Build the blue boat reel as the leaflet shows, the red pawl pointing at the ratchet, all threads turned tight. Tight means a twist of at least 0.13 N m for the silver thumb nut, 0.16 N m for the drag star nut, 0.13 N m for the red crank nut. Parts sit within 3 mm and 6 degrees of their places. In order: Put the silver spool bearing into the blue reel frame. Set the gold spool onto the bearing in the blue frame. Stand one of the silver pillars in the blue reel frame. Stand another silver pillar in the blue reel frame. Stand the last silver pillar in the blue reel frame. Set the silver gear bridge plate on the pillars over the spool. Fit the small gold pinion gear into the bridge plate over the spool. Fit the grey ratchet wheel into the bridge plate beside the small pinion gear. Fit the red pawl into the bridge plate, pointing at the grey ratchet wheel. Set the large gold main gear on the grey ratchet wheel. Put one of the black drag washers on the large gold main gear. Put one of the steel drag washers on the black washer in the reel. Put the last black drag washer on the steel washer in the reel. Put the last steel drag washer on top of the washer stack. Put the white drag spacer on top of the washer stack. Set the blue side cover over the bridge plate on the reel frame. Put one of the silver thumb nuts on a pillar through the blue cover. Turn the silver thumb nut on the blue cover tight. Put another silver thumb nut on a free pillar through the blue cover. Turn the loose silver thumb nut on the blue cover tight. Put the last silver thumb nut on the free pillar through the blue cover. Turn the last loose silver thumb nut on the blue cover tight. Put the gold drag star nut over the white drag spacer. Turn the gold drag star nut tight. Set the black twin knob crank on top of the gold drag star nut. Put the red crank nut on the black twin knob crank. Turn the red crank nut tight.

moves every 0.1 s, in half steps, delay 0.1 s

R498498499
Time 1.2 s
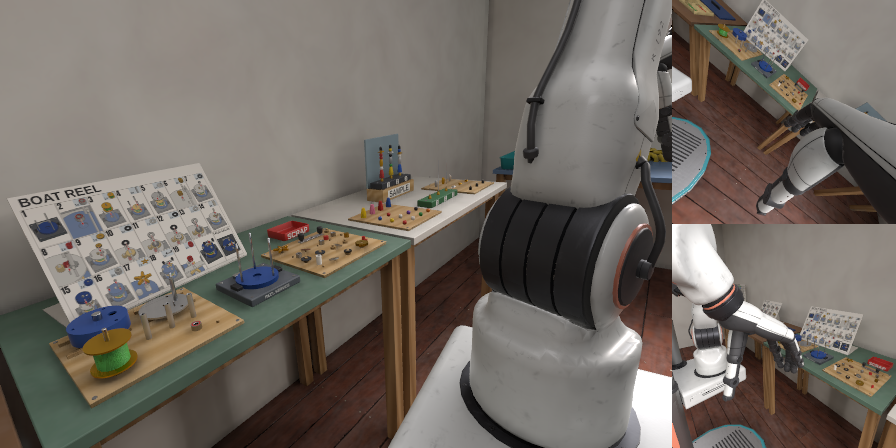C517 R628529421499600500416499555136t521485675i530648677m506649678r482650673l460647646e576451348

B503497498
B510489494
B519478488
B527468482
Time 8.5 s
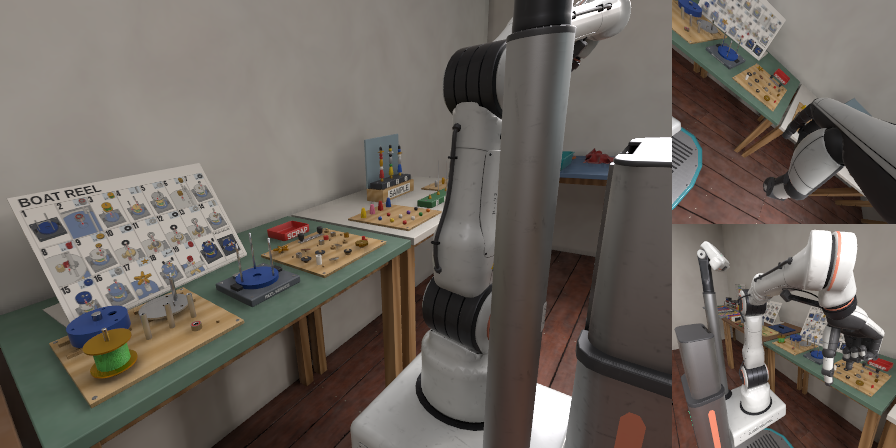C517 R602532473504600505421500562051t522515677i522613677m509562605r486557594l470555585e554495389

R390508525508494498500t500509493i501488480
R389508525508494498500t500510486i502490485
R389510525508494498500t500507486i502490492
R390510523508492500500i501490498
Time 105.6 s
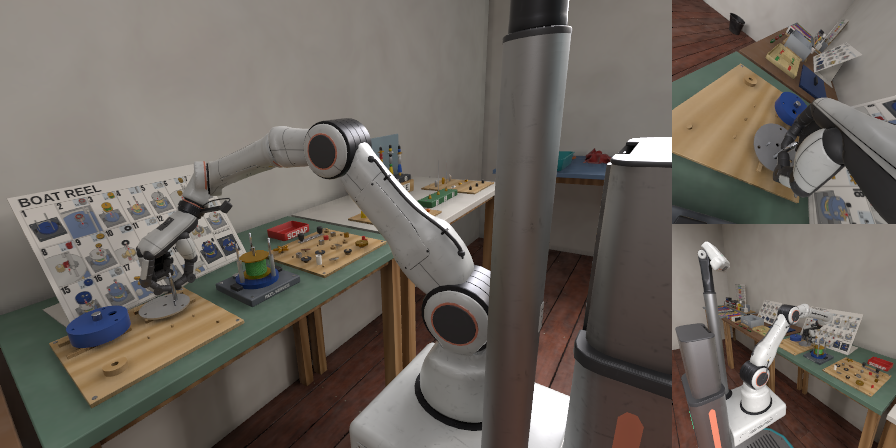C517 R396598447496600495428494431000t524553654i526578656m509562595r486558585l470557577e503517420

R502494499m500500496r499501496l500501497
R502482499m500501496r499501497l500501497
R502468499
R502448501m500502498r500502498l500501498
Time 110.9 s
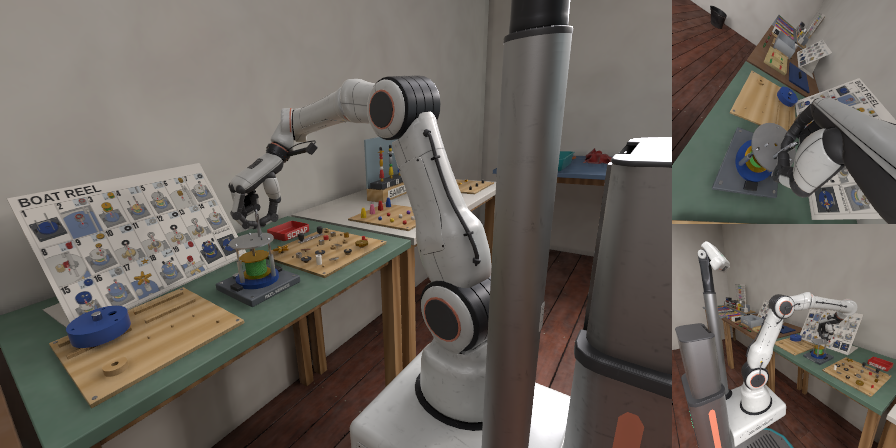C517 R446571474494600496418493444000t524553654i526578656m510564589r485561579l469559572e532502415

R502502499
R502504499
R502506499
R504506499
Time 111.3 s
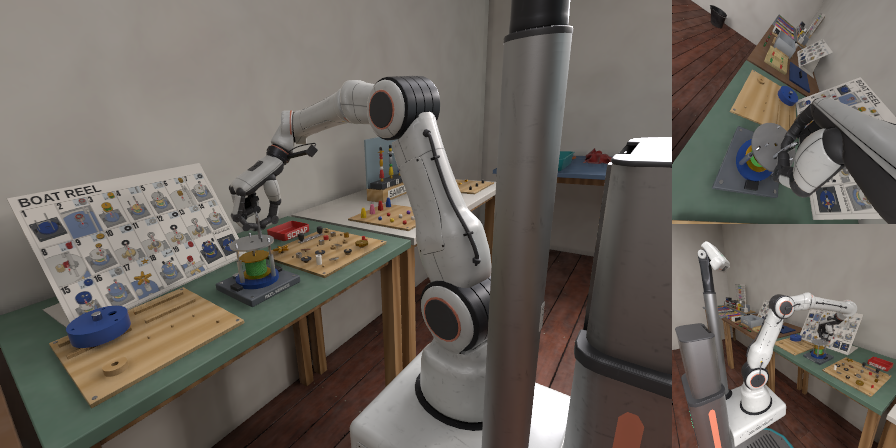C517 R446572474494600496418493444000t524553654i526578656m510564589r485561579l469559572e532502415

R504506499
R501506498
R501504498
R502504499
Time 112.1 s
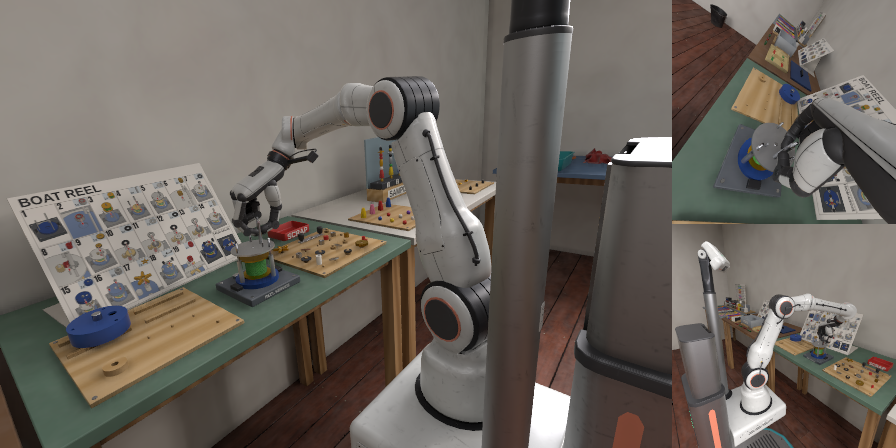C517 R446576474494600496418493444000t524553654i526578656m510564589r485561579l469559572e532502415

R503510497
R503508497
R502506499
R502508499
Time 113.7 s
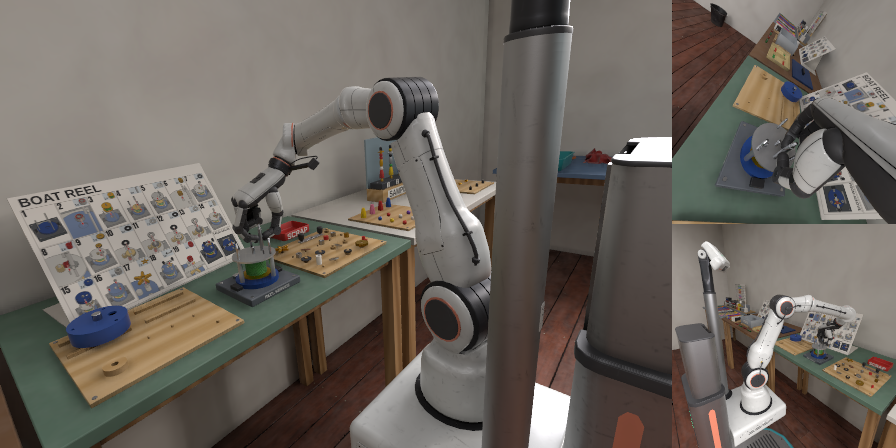C517 R446579474494600496418493444002t524550654i526580656m510564589r485561579l469559572e531502416

Rt500497501m500497510l500498505
Rt500499501m499497511r500498509l501497508
Rm499500509l500499505
R502490499m500500503r500500503l500501504
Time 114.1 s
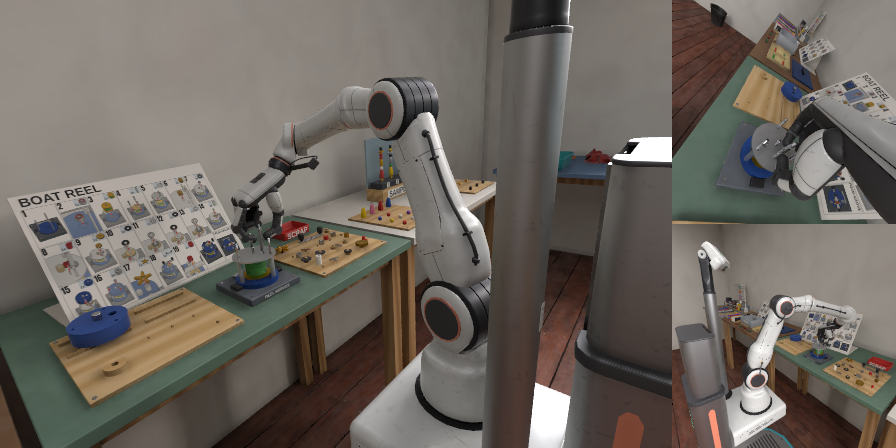C517 R446579474494600496418493444006t524547655i525586657m509561600r486558587l469556579e531502416

R501474498m500500503r500500503l501500502
R501454498m500501503r500500503l501500502
R502438499m500501503r500500503
R505438503t500498500i500501500r500500503l501499502
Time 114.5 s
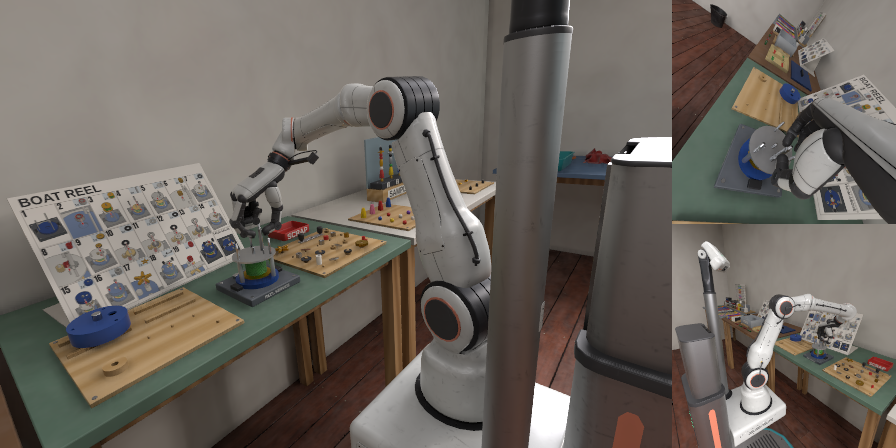C517 R446573474494600496418493444006t524547655i525587657m509561604r486558591l469557583e532502415

R509450508500502500500r500499502
R522470525500506500500
R540484549500508500500
R554502567499512498500
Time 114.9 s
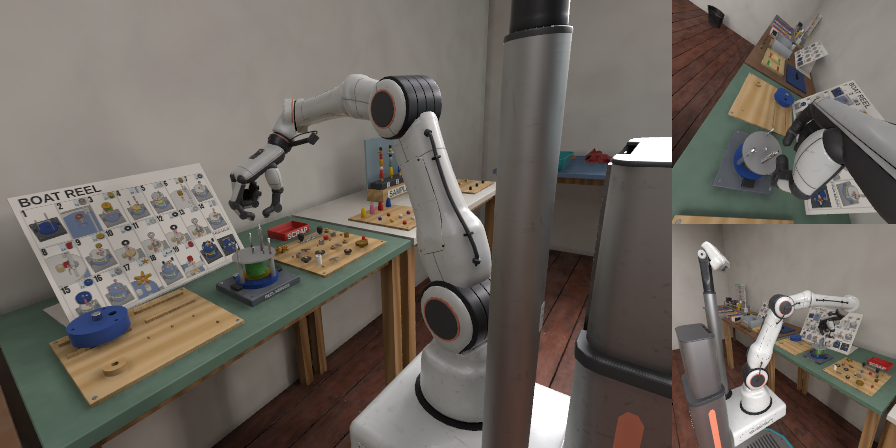C517 R449563478494600496416493446008t524545655i525588657m509562605r486557593l470555584e533502416

R562516580499514498500
R567526584500514500500
R567530582500514500500
R567534582501516498500
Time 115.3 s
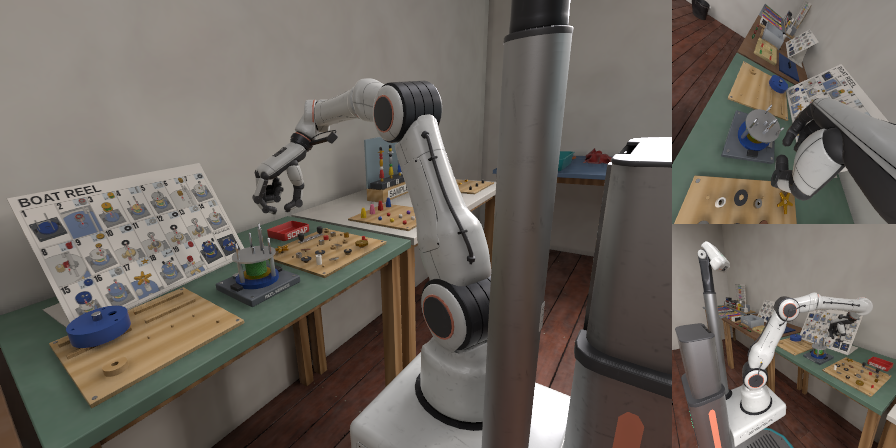C517 R463567496494600496411492455008t524545655i525588657m509562605r486557593l470555584e536505425

R564536581501514498500
R564538579502514499500
R564540579502514499500
R564540579502514499500
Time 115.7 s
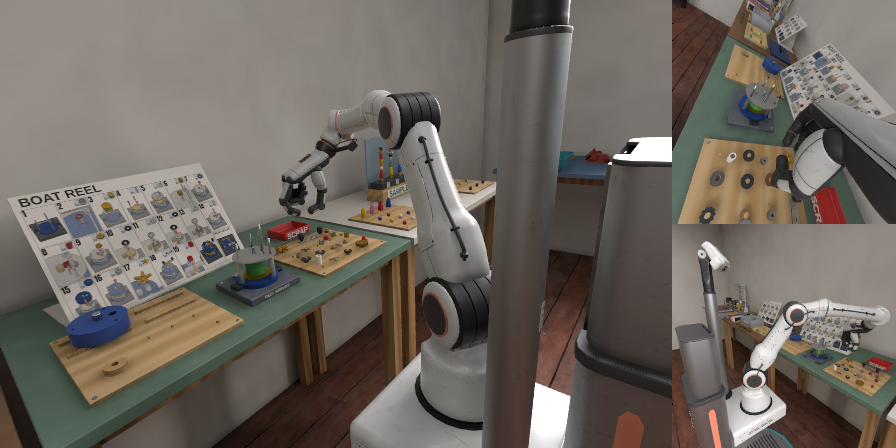C517 R476576514494600496407493465008t524545655i525588657m509562605r486557593l470555584e538510435

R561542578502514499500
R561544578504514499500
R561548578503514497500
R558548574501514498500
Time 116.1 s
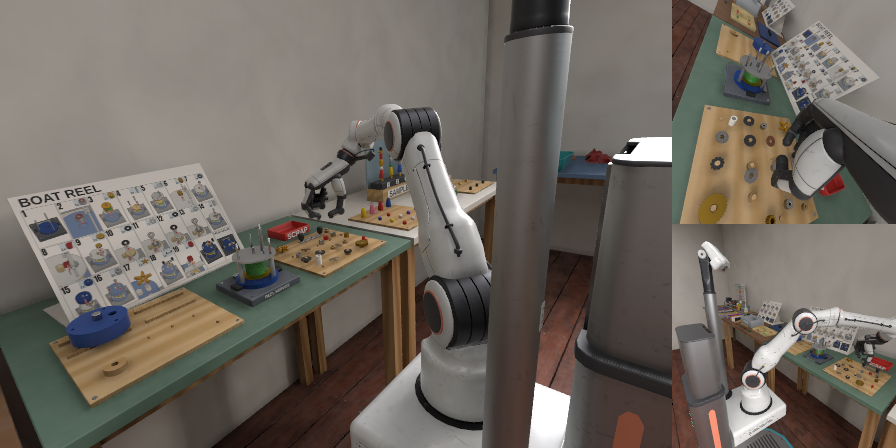C517 R490585532494600497403493475008t524545655i525588657m509562605r486557593l470555584e542519447

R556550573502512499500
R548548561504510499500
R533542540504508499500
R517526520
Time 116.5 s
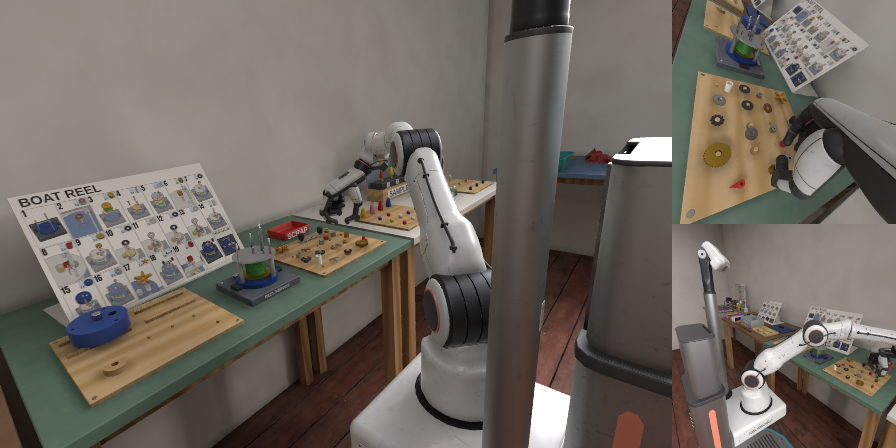C517 R501596546494600497402494483008t524545655i525588657m509562605r486557593l470555584e546529456

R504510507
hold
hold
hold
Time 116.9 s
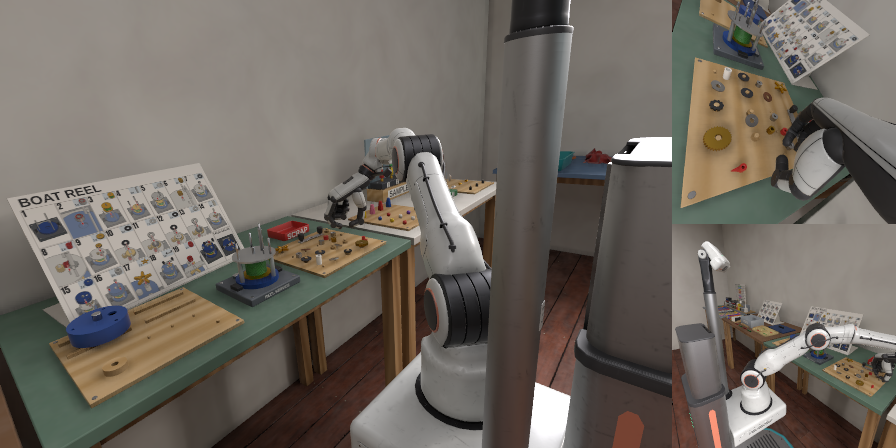C517 R503599548494600498401494484008t524545655i525588657m509562605r486557593l470555584e546530457

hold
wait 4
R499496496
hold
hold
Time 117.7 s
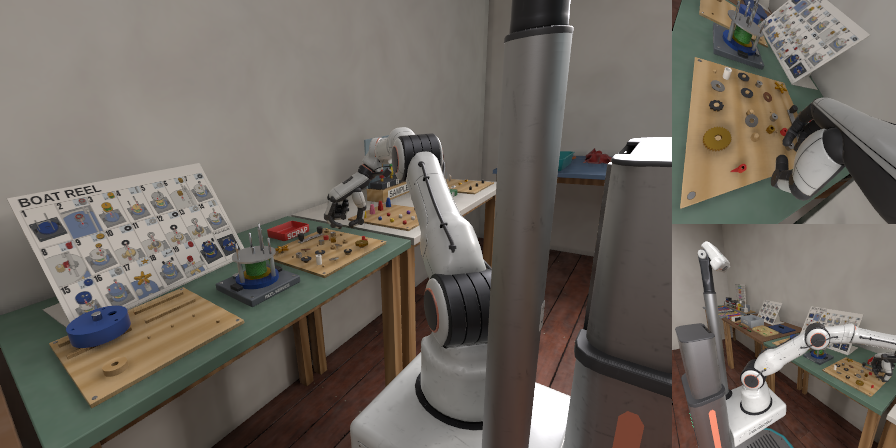C517 R502599548494600499401494484008t524545655i525588657m509562605r486557593l470555584e546529456

hold
R496498495500518500500
R495498491500538500500
R492494486500556500500
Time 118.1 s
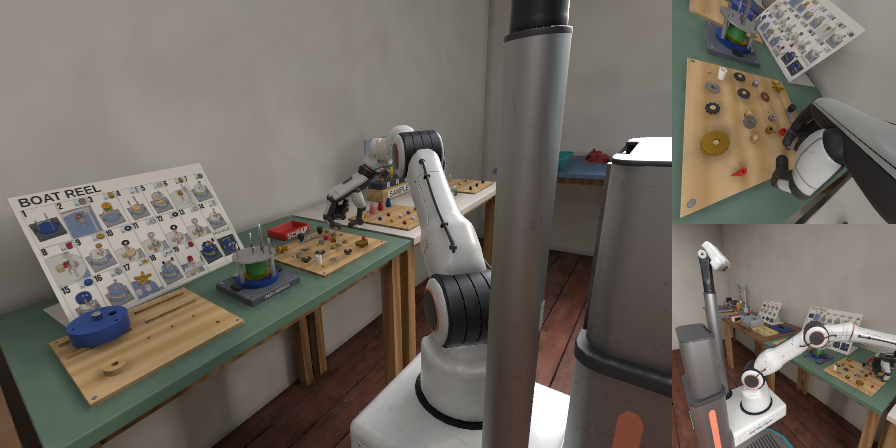C517 R502599547495600498400495498008t524545655i525588657m509562605r486557593l470555584e546524452

R491494484502566501500
R488494483502574501500
R488494483502574499500
R489494485504570499500
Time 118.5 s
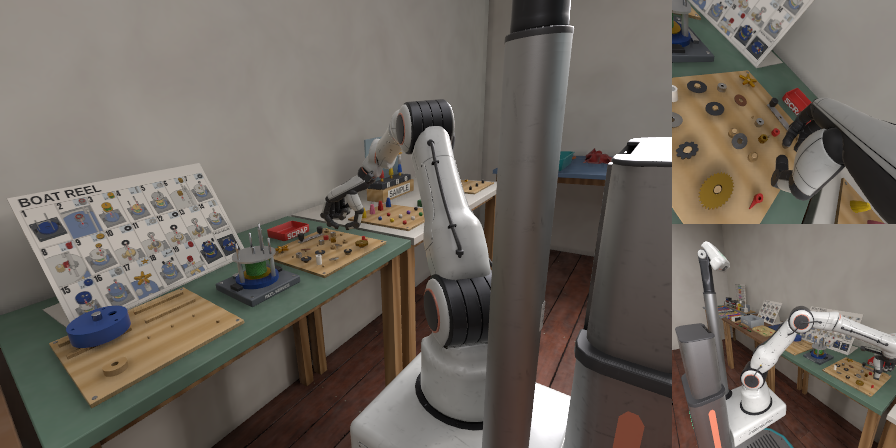C517 R499599545495600500413495548008t524545655i525588657m509562605r486557593l470555584e546509434

R491494484504564499500
R493494485504556499500
R492496488504546499500
R493496490502540499500
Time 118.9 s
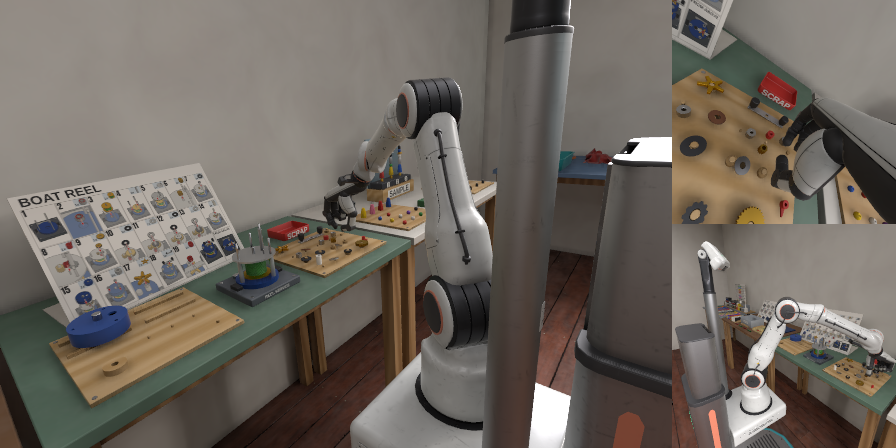C517 R498598542496600503440495580008t524545655i525588657m509562605r486557593l470555584e544502421

R493498492501538498500
R495498491501536498500
R493496492502536499500
R494496493502534499500
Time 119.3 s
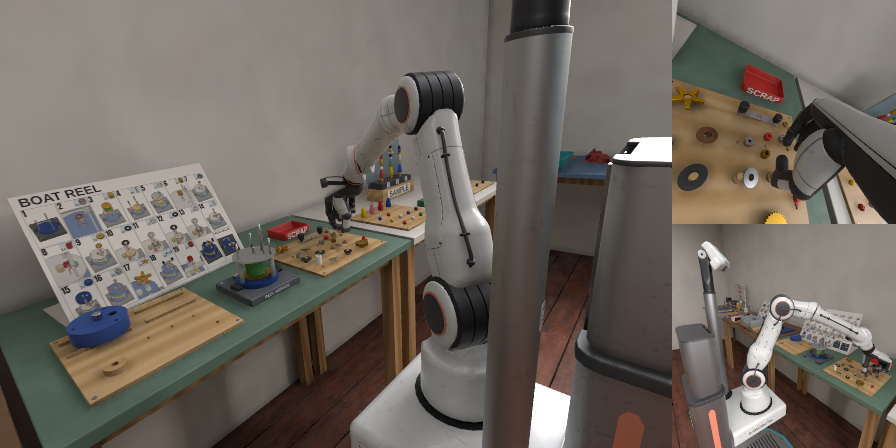C517 R497598541497600504465496594008t524545655i525588657m509562605r486557593l470555584e543500416

R493498492501534498500
R493498492499536498500
R493498492499538498500
R496498493501538498500
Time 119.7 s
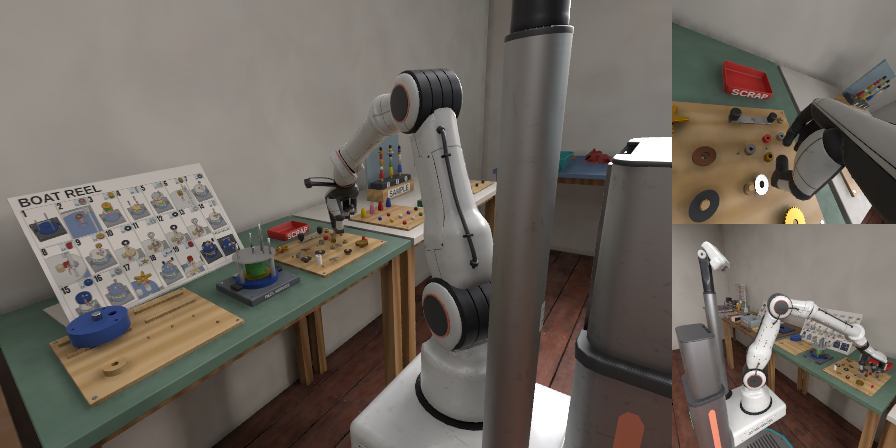C517 R495598539498600504492496600008t524545655i525588657m509562605r486557594l470555584e540500414

R494500493501540498500
R493500490499550498500
R490500488499558498500
R491502490501552498500
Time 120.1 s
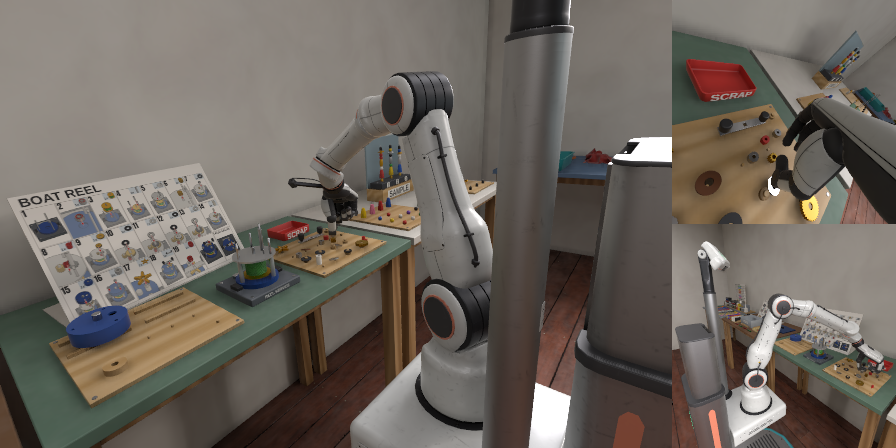C517 R494599538500600505528496596008t524545655i525588657m509562605r486557594l470555584e536501416

R494506493501538498500
R499504496499520498500
hold
hold
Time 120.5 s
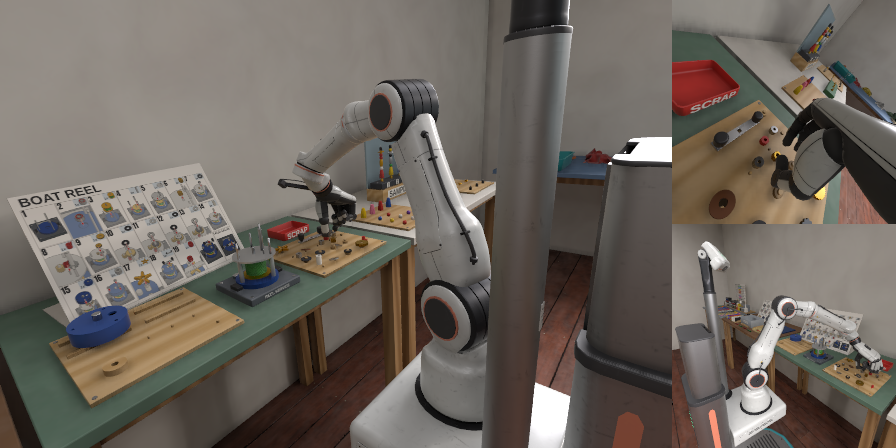C517 R493599537502600505545495589009t524545655i525588657m509562605r486557594l470555584e532503418

hold
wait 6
R504500499
hold
hold
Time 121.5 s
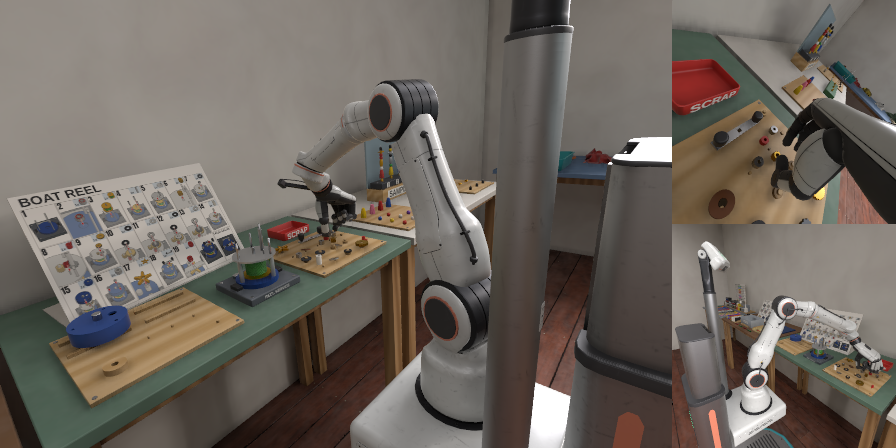C517 R493600537502600505545495589009t524545655i525588657m509562605r486557594l470555584e532503418

hold
R501512498
R501528498
R501534498
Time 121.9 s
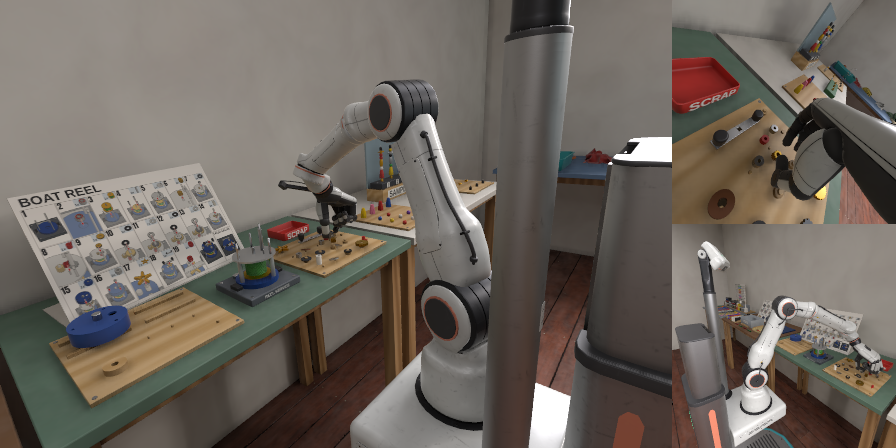C517 R493603537502600505545495589008t524545655i525588657m509562605r486557594l470555584e532503419

R501526498
R501514498500500500500
hold
hold
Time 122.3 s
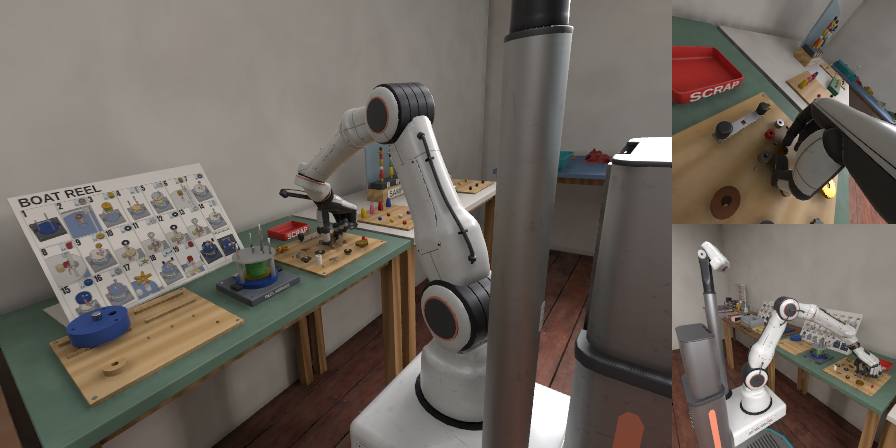C517 R493607537502600504545495589009t524545655i525588657m509562605r486557594l470555584e531504420

Rt500504500i500497500
Rt500506500i500495500
Ri500495500
Rt500503500i500495500
Rt500498499i500499499
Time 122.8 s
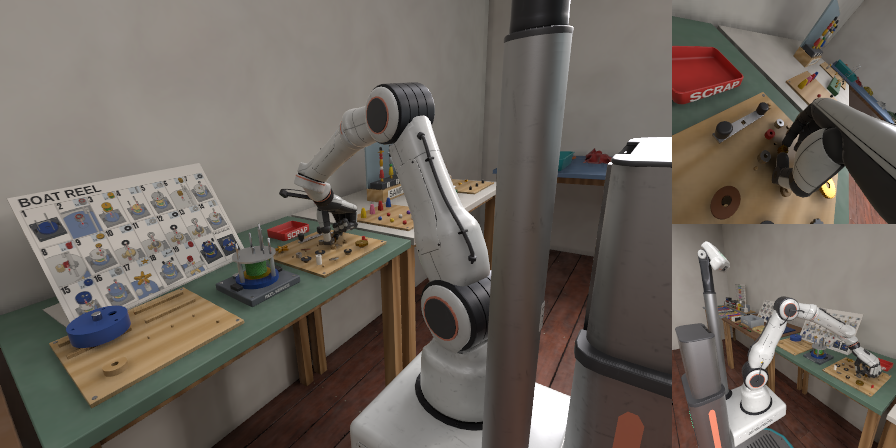C517 R493607537502600504545495589002t524550655i525584657m509562605r486557594l470555584e531504420

Rt501501498i501497498m500500498r500500499l500500499
Rt501504497i501496497m500499495r500500496l501500496
Rl501501496
Rt500505499i500496499m500500495r500500496l501501496
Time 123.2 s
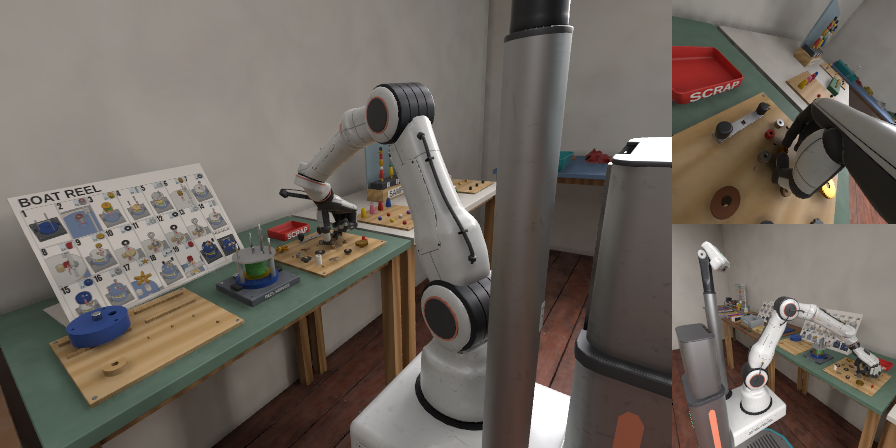C517 R493607537502600504545495589001t525550653i526582656m509561602r486557591l470556582e531504420

Rm500500495r500500496l501501496
Ri501495498r500501496
Rt501505498i501494497m500500496r500501496l500501497
Rm500500496r500501496l500501497
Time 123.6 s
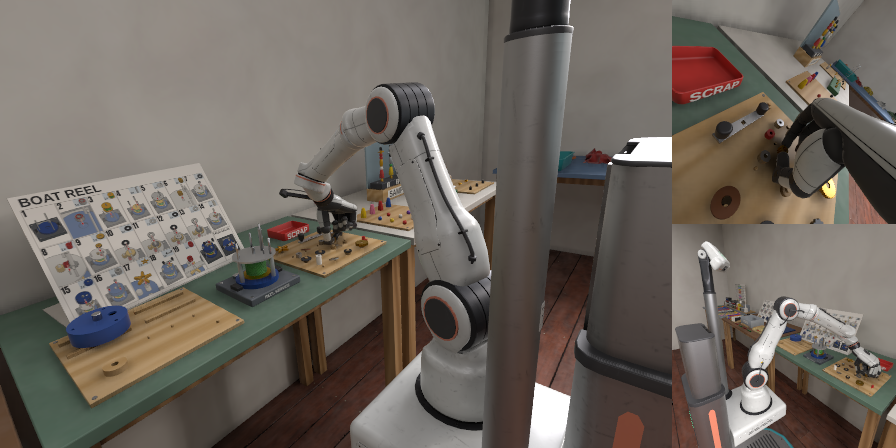C517 R493607537502600504545495589000t524551654i526582656m509561596r486557586l470557577e531504420

R500496500i501494498m500500496r500501496l500501497
R500484500m500501496r500501497l500501497
R499470496r499501497
R493452485500490500500
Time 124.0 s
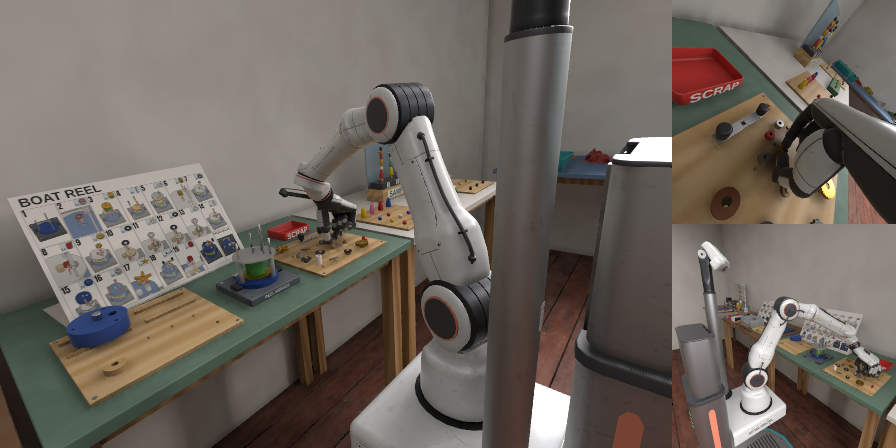C517 R493605537502600504545495589000t525550654i526581657m509562591r486558581l469558573e531503419

R484444474500478500500m500502499r499502499l500501499
R470436457500462500500
R457432442498448501500
R453430433498438501500r500502499
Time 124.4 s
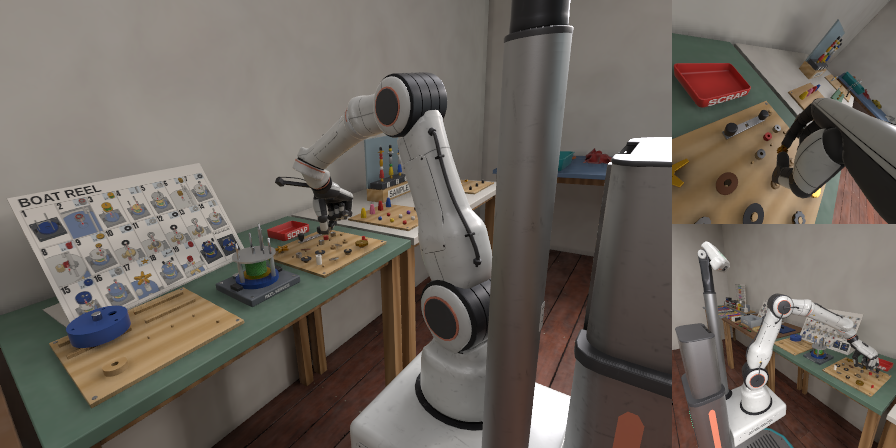C517 R488593530502600505525495597001t525550654i526581657m509564589r485560580l469560572e538498408

R452438431501436502500
R453444433501438502500
R454450437499440502500
R454452437497440503500
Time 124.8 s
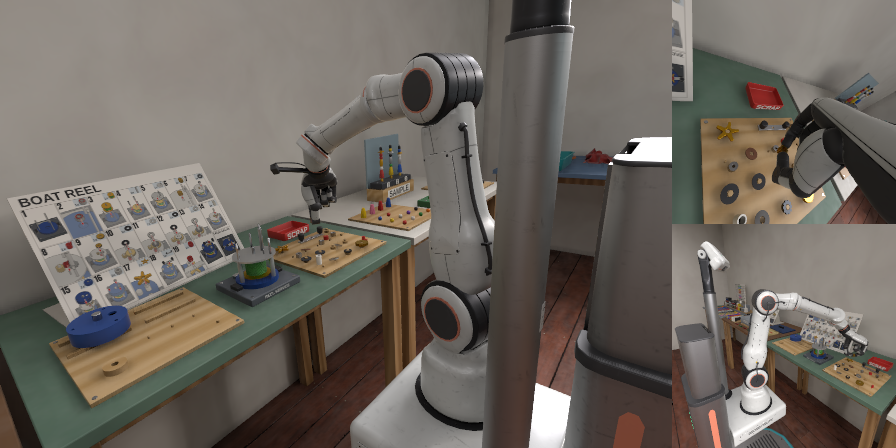C517 R477580516500600505478495597001t525550654i526581657m509564589r486561579l469560572e546495395

R456456436497442503500
R454458437497442503500
R451460435497440503500
R451462435497438503500
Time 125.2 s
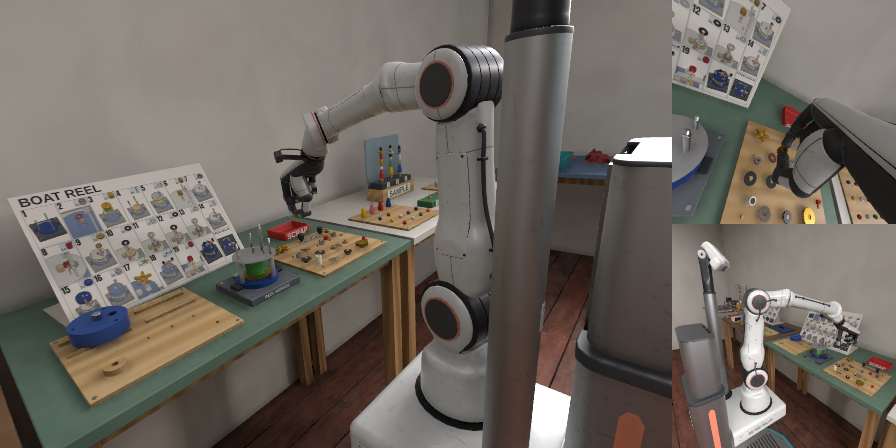C517 R467571502498600504438495578001t525550654i526581657m509564589r486561579l469560572e549495390

R448464432497434503500
R444464425496430501500
R441468422496426501500
R438476420494426502500
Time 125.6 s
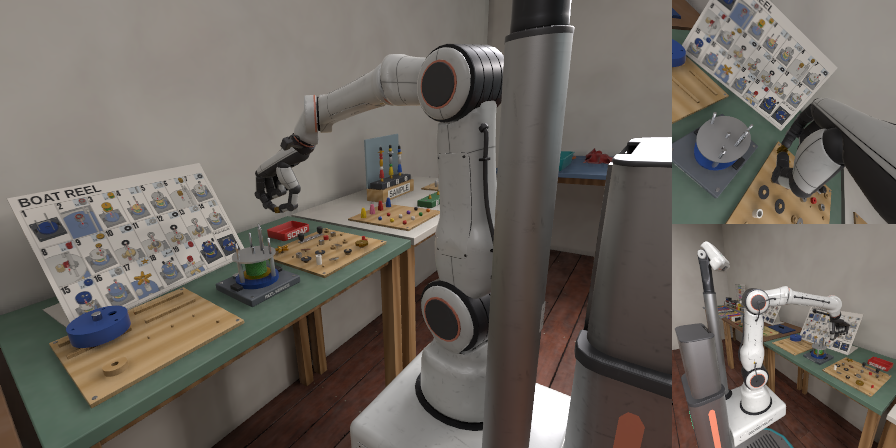C517 R455563486497600503408496538001t525550654i526581657m509564589r486561579l469560572e547495392

R446490431495434504500
R452504439495442504500
R468524455494458502500
R482540474496474501500
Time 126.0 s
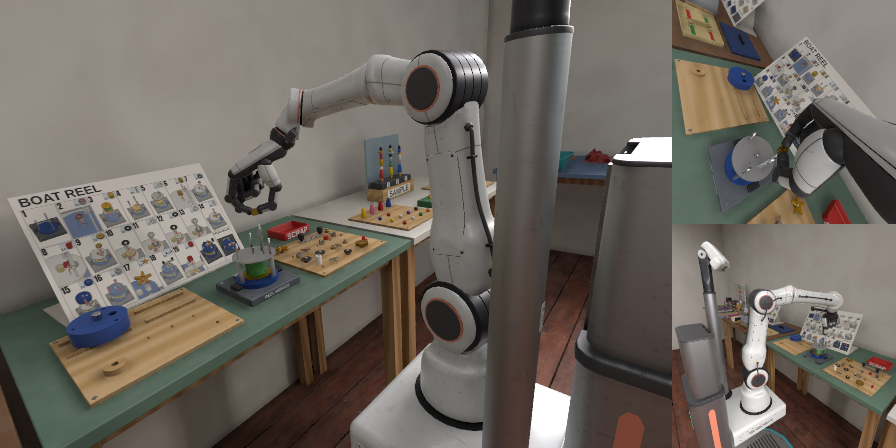C517 R444562472495600500400495493001t525550654i526581657m509564589r486561579l469560572e542496398

R493552490
R499560496
R501558498
R504546499
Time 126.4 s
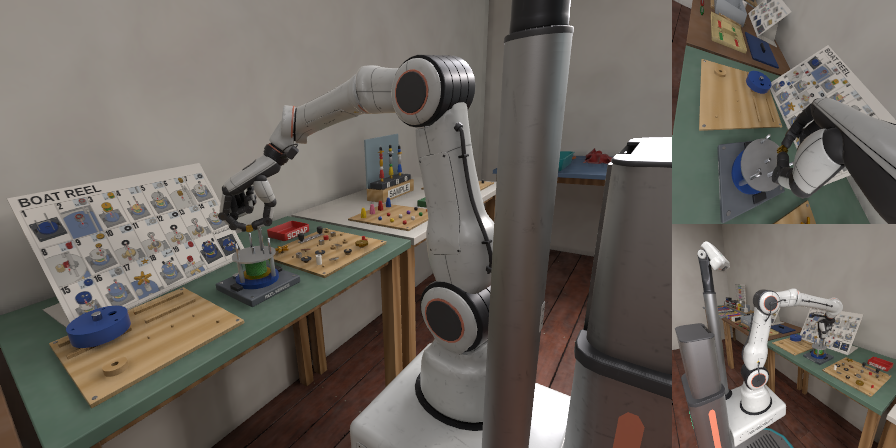C517 R442574469495600499401495485001t525550654i526581657m509564589r486561579l469560572e540496400

R504524499500500500500
R502508499
hold
hold
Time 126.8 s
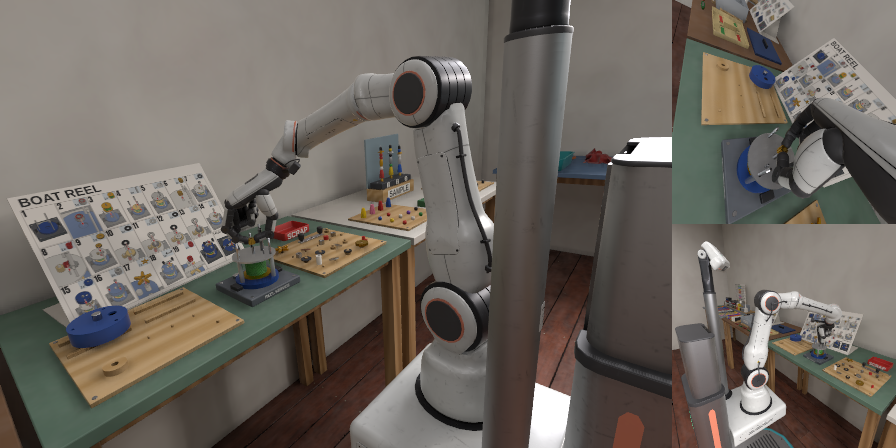C517 R442579469495600498401495485001t525550654i526581657m509564589r486561579l469560572e540497401

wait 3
R502500499
R502504501502500499500
R502508501
R502510501
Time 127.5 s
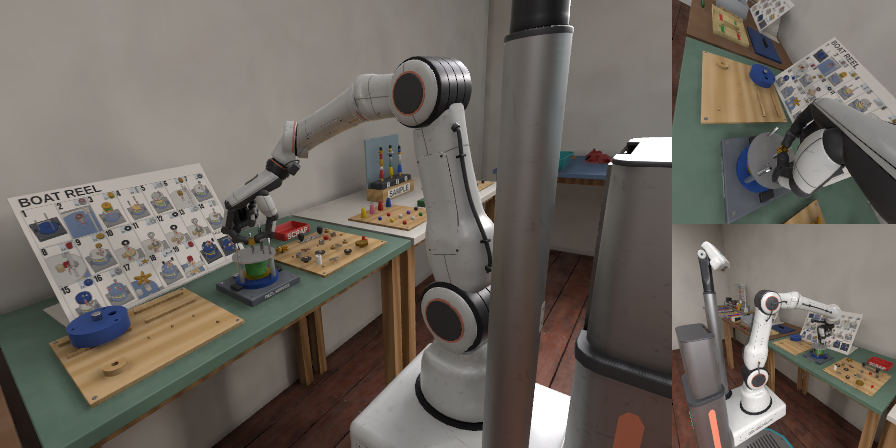C517 R442580470495600499401495485001t525550654i526581657m509564589r486561579l469560572e540497401

R502510499
R502510499
R502510499
R502510499
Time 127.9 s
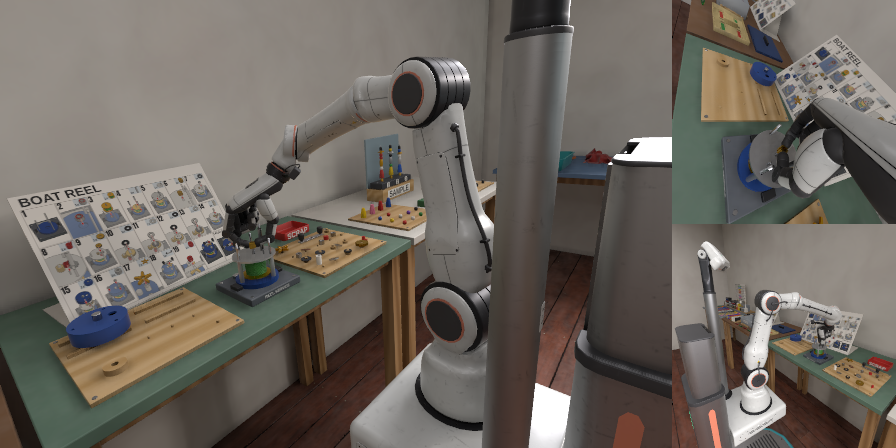C517 R442582470495600499401495485001t525550654i526581657m509564589r486561579l469560572e539497402

R502510499
R502510499
R502506499
R502502499
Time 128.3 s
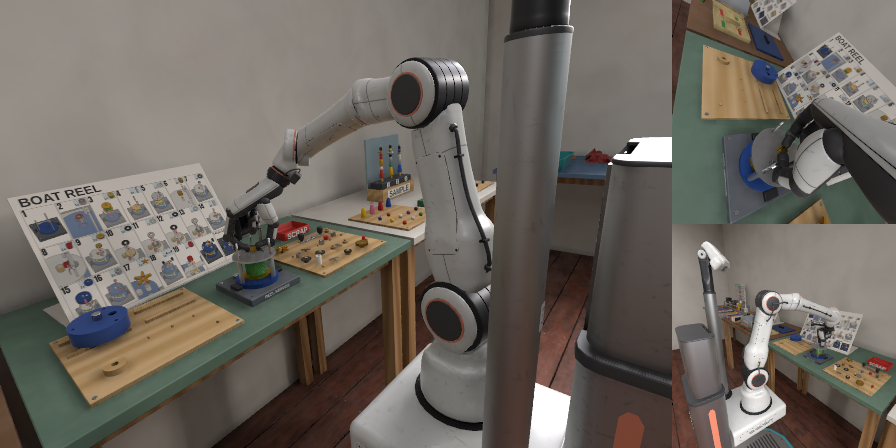C517 R442584470495600499401495485001t525550654i526581657m509564589r486561579l469560572e539497402

hold
hold
Rt500504499i501495497
Rt500501500i500498499
Rt500499500i500501500
